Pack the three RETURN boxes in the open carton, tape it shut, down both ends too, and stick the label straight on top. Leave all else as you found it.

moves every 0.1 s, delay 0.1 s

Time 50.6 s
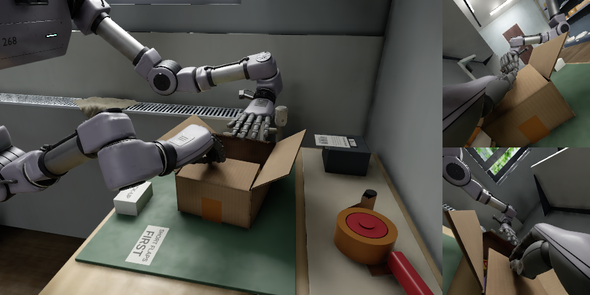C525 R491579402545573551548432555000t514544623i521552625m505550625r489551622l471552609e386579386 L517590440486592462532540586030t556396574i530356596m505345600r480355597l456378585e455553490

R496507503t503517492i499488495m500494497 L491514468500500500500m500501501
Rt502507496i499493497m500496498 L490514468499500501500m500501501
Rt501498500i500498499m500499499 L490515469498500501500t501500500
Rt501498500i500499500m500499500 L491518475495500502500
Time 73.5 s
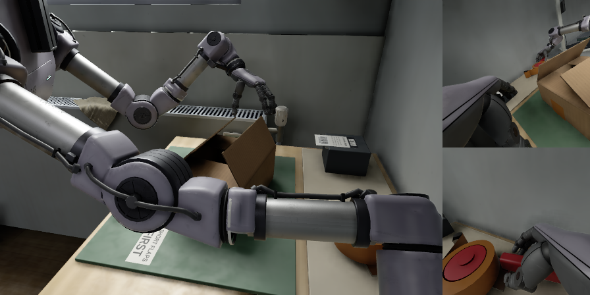C525 R576601344498574567600500503040t515519624i523574625m505574625r487574622l466574609e476554335 L521575470503594467418521553096t515512623i526395624m505394625r484394622l461399604e437577476

Rt500504500i500496500r501494500
Rt500504500i500496500m500495500r501494500l501495500
Rt500504500i500496500m500496500r501494500l501495500
Rt499504500i500496500m500496500r501494500l501495500
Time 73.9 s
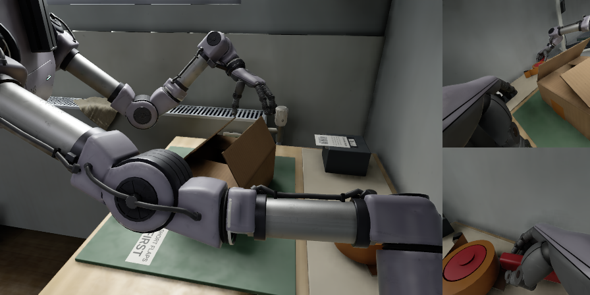C525 R576601344498574567600500503031t516523624i522569625m505569625r487567622l467569609e476554334 L521575470503594467418521553096t515512623i526395624m505394625r484394622l461399604e437577476

Rt499504500i500496500m500495500r501494500l501495500
Rt500505500i500496500r500499499l501495500
Rt500505500i500496500m500495500l501495500
Rt501500500i500496500m500495500l501494500
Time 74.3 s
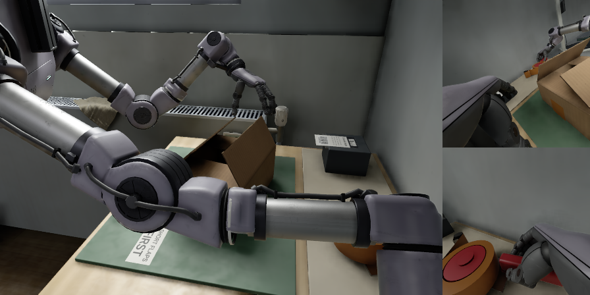C525 R576601344498574567600500503022t515527625i522564625m505563625r488561622l469562609e476554334 L521575470503594467418521553096t515512623i526395624m505394625r484394622l461399604e437577476

Rt500499500i500496500m500501500l500499500
Ri500495500m500501499
Ri500497500m500502500
Rt501517496i500494498m500495499r500499500l500498500
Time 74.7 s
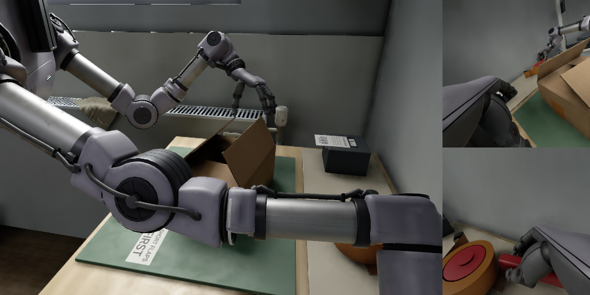C525 R576601344498574567600500503021t515526625i522561626m505562625r488562621l469559610e476554334 L521575470503594467418521553096t515512623i526395624m505394625r484394622l461399604e437577476

Rt503533488i499487494m500490497r500497499
Rt505543479i498479490m500487495r500495499l500497499
Rt505541480l500495499
R500500500i498478490
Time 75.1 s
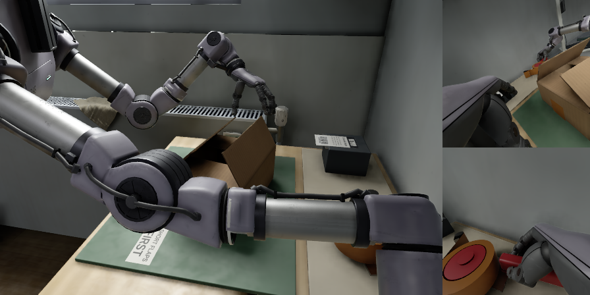C525 R576601344498574567600500503016t515530624i522560625m505561625r488561621l469559609e476554334 L521575470503594467418521553096t515512623i526395624m505394625r484394622l461399604e437577476

Rm500488495r500496499l500496499
Rl500496499
hold
hold
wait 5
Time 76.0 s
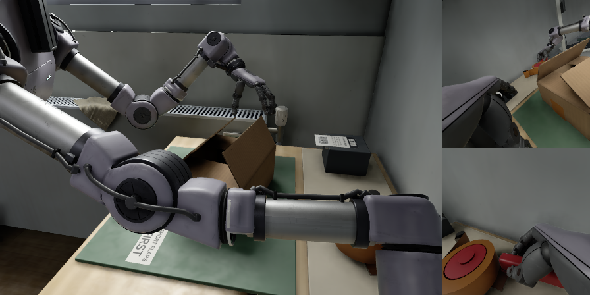C525 R576601344498574567600500503015t515530624i522560625m505560625r488560621l470558609e476554334 L521575470503594467418521553096t515512623i526395624m505394625r484394622l461399604e437577476

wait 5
R499493502498499496500 L515489497500498501500t500490502i499507501m500504500r500503500l501503501
R497485503497498490500t506540480r500496499l499497499 L530478494499495502500t500487502i499511501m500508500r501506500l501505503
R496478505496498486500l499497499 L536473492499494502500t500485501i499513501m500510500r501509500l501507503
R495474506496498484500m500488495l499498499 L535474492500494502500t500488500i499511500m500511500r501510500l501507503
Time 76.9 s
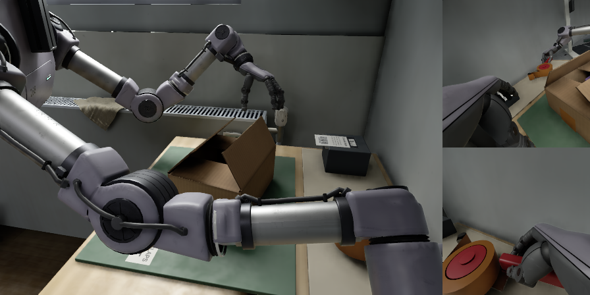C525 R575597345504577564599490505016t515530624i522560625m505560625r488560621l470557609e472560332 L529569469502594466415520550085t515502624i525404625m505400625r484398622l462404606e442571475

R493473506495497483500r500495498l499499500 L535474492500494502500t500495500i499506500m500511500r501511500l502508503
R493471506495497482500l498500500 L535474492500494502500t500497500i500505500m500506500r501510500
R494470507496497482500l498501500 L535474492500494502500m500505500r500504500l501504501
R495471507497496483500r500496499l500499500 L532477493500495502500r500503500l500500499
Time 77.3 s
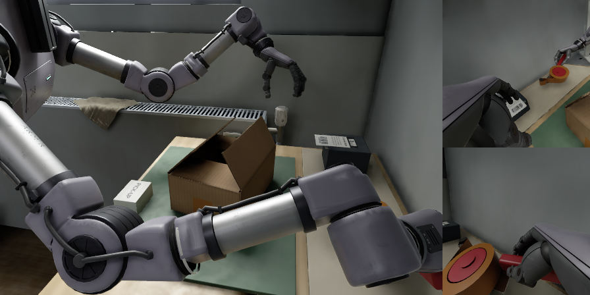C525 R573586347522579557593466511016t515530624i522560625m505560625r488560621l470557609e461570326 L544557465501594466411517542067t515494624i524413625m505411625r486412622l463412609e453555473

R494472506497496482500l499500500 L520485496500497501500l500500499
R494474505496497483500 L507496499l500500499
R493475506496497483500 Ll500500501
R493474506496497483500
